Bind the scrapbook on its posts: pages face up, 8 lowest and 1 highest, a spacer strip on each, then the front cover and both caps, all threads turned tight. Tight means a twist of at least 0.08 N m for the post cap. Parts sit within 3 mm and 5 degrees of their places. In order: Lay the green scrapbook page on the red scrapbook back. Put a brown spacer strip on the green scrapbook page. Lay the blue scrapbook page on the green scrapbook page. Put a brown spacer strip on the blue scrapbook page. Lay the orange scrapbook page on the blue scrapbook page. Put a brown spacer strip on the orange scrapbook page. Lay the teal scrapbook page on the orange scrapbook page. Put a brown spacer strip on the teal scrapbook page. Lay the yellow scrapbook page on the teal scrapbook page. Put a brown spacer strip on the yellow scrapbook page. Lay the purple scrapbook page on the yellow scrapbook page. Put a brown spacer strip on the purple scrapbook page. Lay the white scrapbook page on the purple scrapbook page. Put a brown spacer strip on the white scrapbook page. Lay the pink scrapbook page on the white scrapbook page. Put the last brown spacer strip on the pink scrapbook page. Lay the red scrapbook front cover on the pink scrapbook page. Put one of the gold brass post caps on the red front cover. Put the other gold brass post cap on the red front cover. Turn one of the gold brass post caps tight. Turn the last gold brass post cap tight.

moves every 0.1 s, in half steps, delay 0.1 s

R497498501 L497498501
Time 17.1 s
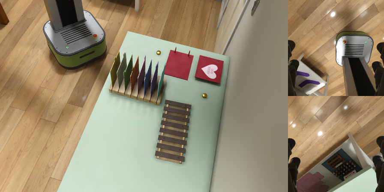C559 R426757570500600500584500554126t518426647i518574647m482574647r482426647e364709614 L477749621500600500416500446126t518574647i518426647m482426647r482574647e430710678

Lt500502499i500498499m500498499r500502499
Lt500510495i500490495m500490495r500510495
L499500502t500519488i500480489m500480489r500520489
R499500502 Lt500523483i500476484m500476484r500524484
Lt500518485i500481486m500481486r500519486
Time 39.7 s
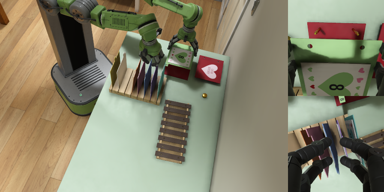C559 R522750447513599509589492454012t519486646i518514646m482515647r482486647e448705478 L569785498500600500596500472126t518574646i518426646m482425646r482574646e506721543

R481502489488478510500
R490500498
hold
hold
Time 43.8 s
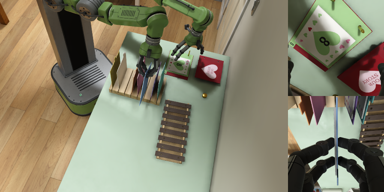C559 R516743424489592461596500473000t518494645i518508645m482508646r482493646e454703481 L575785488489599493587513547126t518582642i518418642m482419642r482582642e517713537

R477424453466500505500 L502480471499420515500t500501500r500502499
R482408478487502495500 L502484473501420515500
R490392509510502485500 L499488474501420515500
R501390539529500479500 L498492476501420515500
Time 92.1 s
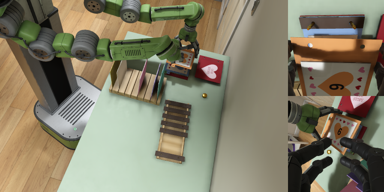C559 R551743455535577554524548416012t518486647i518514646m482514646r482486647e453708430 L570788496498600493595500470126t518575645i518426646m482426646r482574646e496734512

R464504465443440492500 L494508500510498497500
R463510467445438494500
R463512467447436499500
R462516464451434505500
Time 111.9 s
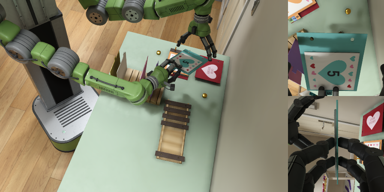C559 R549740432570518569505595470000t518494646i518508646m482508646r482494646e433718415 L572736453504596471572477434126t518586639i518415639m482414640r482586639e500708486

L494510500498498499500
L490524498
L491536495497500501500
L493538491t500498502i500501501m500504503r500495503
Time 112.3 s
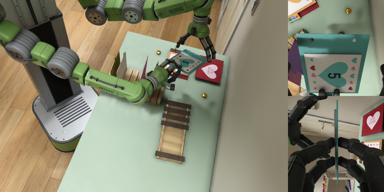C559 R549740432570518569505595470000t518494646i518508646m482508646r482494646e433718415 L571739452505595471572476435126t518586639i518415639m482414640r482586639e499711486

L495530492t500492505i500507505m500510506r500490506
L495518496t500488507i500510507m500514507r500486507
L496506499t500489505i500511506m500513504r500487504
Lt500492503i500512504m500505502r500495502
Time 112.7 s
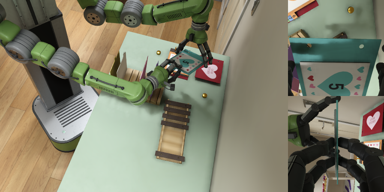C559 R549740432570518569505595470000t518494646i518508646m482508646r482494646e433718415 L571746451504595470572476435126t518578644i518419643m482422645r482578644e498716486

Lt500502499i500506502m500498500r500502500
Li500504502m500509504r500491504
Rt500516491i500474484m500473483r500526485 Lt500499500i500508503m500516505r500483505
R497498503t500506498i500490496m500490496r500509496 L497498501t500494502i500515505m500520505r500479505
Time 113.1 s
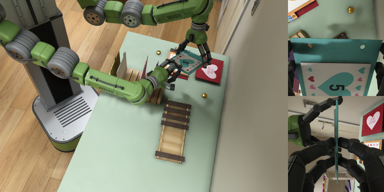C559 R549740432570518569505595470000t518494646i518508646m482508645r482493646e433718415 L571746451504595470572476435126t518577645i518425646m482424646r482576645e498716486

Rt500499500i500501500m500501500r500499500 L499498502m500519505r500480505
R498498506t500499500m500501500 L500498504
Rt500499500i500502500m500501500r500499500 L500498504i500512504
R488496493t500498499m500501499r500499499 L504500508
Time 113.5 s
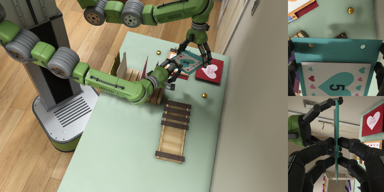C559 R549740433570518569505595470003t518492646i518510646m482510646r482491647e433717415 L571747451504595470572476434126t518576645i518427647m482427646r482575645e499716486

R474494479t500497499i500503499m500503499r500497499 L507502511500498500500
R461490468 L507512522504492500500
R458488465t500497500i500502500m500502500r500496500 L506524534508486501500
R470490476t500498501i500501501m500501501r500497501 L501548556513472505500
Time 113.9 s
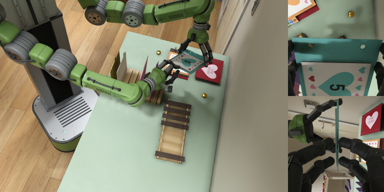C559 R545739429570518569505595470008t518489646i518513645m482512645r482489646e429720414 L573748454504596471573477436126t518576645i518427647m482427646r482575645e500716487

R486494493t500498501i500501501m500501501 L492570578519460507500
R496498500m500501501 L488580589522460508500
L487580593522466508500
L485582591519474507500
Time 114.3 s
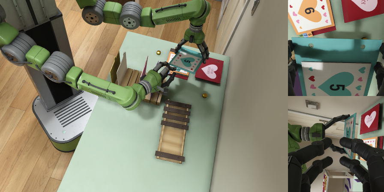C559 R542738425570518569505595470011t518487646i518514646m482514646r482486647e427721413 L573762470505599485588489455126t518576645i518427647m482427646r482575645e497724491

L482586587518480504500
L483586581514484503500
L484582571509488503500
L491556548
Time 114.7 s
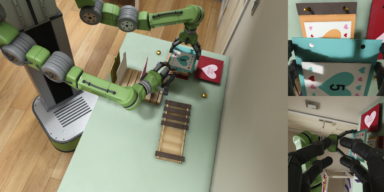C559 R542738425570518569505595470011t518486646i518514646m482514646r482486647e427721412 L570782489502600498595498469126t518576645i518427647m482427646r482575645e493734496

L495528526502498501500m500517505r500479506
L497508509
hold
hold
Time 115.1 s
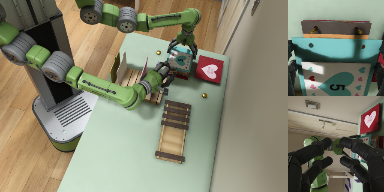C559 R542738425570518569505595470011t518486646i518514646m482514646r482486647e427721412 L569790496500600500596500472126t518576645i518427647m482427646r482575645e492737498

hold
L498498510
L501498520503498499500
L502502522
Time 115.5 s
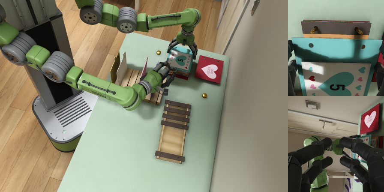C559 R542738425570518569505595470011t518486646i518514646m482514646r482486647e427721412 L569790497501600500596500472126t518576645i518427647m482427646r482575645e492738498

L502508518502500501500
L501514509502500501500i500511504r500478506
L499518504
L496528500
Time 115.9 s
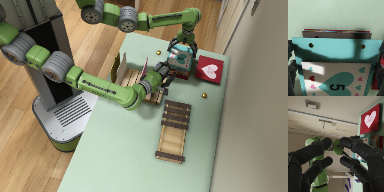C559 R542738425570518569505595470011t518486646i518514646m482514646r482486647e427721412 L570792501500600502596500473126t518576645i518427647m482427646r482575645e493738499

L496532500t500496502i500508503m500513504r500483505
L497526501t500499501i500503501m500504502r500495502
L498518499t500501500i500499500m500499500r500501500
Li500499499m500499500r500501500
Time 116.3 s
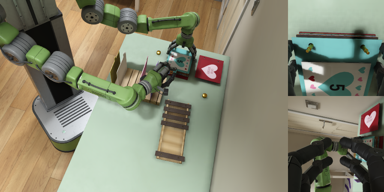C559 R542738425570518569505595470011t518486646i518514646m482514646r482486647e427721412 L570799501500600502596500473126t518576645i518426647m482426646r482575645e492740499

Lt500502499i500499499m500499500r500502500
Lt500503498i500498498m500498499r500502499
Lt500505497i500494497m500495497r500505497
Lt500508494i500489493m500490493r500509494
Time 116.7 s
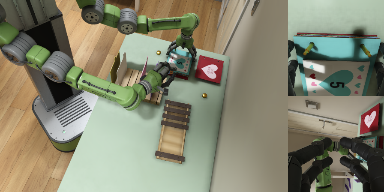C559 R542738425570518569505595470011t518486646i518514646m482514646r482486647e427721412 L570800501500600502596500473126t518578644i518425646m482424646r482578645e492741499

Lt500509494i500489493m500489492r500510493
Lt500506496r500507495
Lm500495497
hold
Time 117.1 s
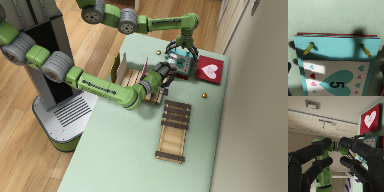C559 R542738425570518569505595470011t518486646i518514646m482514646r482486647e427721412 L570800501500600502596500473126t518588638i518414639m482414639r482587638e492741499

hold
R479496509484496498500 L497488501
R461496519465492496500 L496474505t500496503i500502502m500503502r500497502
R441496531445486492500 L494452521500494496500t500495504i500504503m500505504r500495504
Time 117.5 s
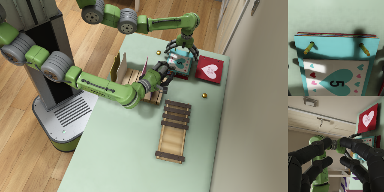C559 R540738426569523569507592462011t518486646i518514646m482514647r482486647e426722413 L570799501500600502596500473126t518588638i518412638m482412638r482588638e492741499

R427496541431480491500 L490440545499486491500i500504503
R421496545424474493500 L481454578498478489500t500497501i500505502m500505502r500495502
R422500543425468495500 L470480604499474491500t500499500i500502501m500502501r500498501
R424504542426462498500 L457506614500478496500
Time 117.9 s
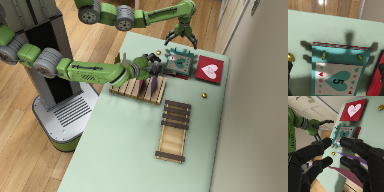C559 R524739434561552559521562424012t518486646i518514646m482514647r482486647e416726421 L567789514507600501599493485126t518583641i518418641m482418641r482582641e488740503

R424508542429456501500 L451522610499484502500
R424512544432452505500 L445522597501492509500
R424514544435448508500 L447512580502500511500
R422514543438444511500 L465502549501502509500
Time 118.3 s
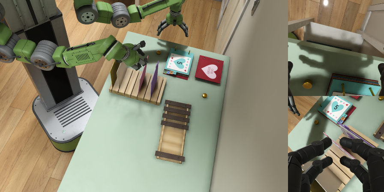C559 R508742443545579541548518414012t518486646i518514646m482514647r482486647e411726429 L557793536504600501600496495126t518583641i518417641m482417641r482583641e482742511

R422516543443442515500 L482498521502502507500
R424520544445438520500 L493496506
R426524545449436523500
R431524542456440526500
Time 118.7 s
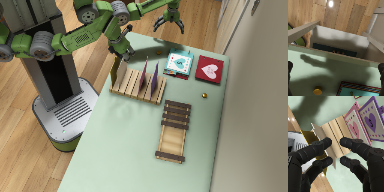C559 R491746451522596518580492441012t518486646i518514646m482514647r482486647e408722439 L553793541500600502600500493126t518583641i518417641m482417641r482583641e481742513

R437524538464446527500
R456516526478462519500
R475508514489482511500
R490502505496494505500
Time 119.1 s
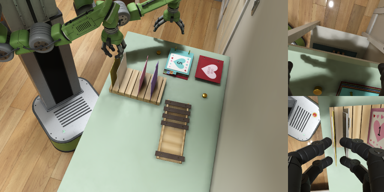C559 R479750458505600500596495472012t518486646i518514646m482514647r482486647e406718446 L553793541500600502600500493126t518583641i518417641m482417641r482583641e481742513

R496500500
R497500501
hold
hold
hold
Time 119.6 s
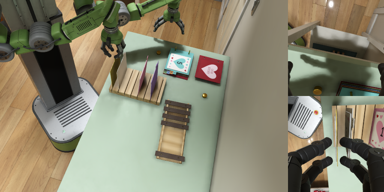C559 R479751458503600499596497473012t518486646i518514646m482514647r482486647e406717447 L553793541500600502600500493126t518583641i518417641m482417641r482583641e481742513

hold
R498500499
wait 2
R497498501
hold
R496506500
R496520499501500498500
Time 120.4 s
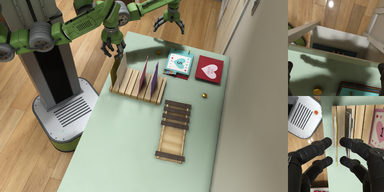C559 R479751458503600499596497473012t518486646i518514646m482514647r482486647e406717447 L553793541500600502600500493126t518583641i518417641m482417641r482583641e481742513

R497534497
R497546497e492532499 Le502498501
R498548499e492526499 Le502496501
R498542499e492516499
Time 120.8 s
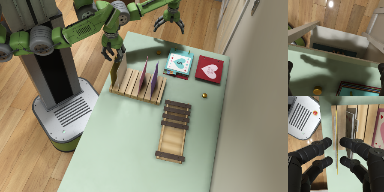C559 R479760457504600499596496473012t518486646i518514646m482514647r482486647e405722446 L553793541500600502600500493126t518583641i518417641m482417641r482583641e481742513

R498532499e494510498
R500520500
R498510499
hold
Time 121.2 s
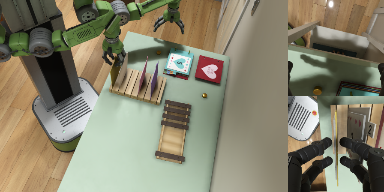C559 R479766457504600499596496473012t518486646i518514646m482514647r482486647e404725446 L553793541500600502600500493126t518583641i518417641m482417641r482583641e481741513

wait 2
Rt500505500i500496500m500495500r500505500
hold
Rt500505500i500496500m500495500r500505500
Rt500505500i500496500m500495500r500505500
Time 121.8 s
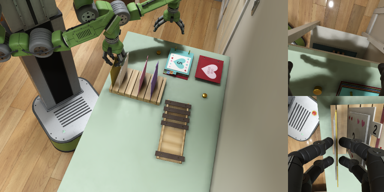C559 R479766457504600499596496473006t518490647i518512646m482511647r482489647e404726446 L553793541500600502600500493126t518583641i518417641m482417641r482583641e481741513

Rt500499500i500496500m500499500r500505500
R497500501t500504498i500495498m500493497r500506497
Rt500514493i500481490m500479489r500519489
Rt500523487i500470481m500468480r500531480
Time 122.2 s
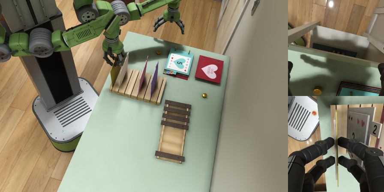C559 R479766457504600499596496473002t518491647i518509647m482510647r482492647e404726446 L553793541500600502600500493126t518583641i518417641m482417641r482583641e481741513

Rt500525485i500467478m500465477r500534477
hold
Rt500523486r500533478
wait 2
R498490499 L505488476497488503500
R496478499 L515478448495474507500
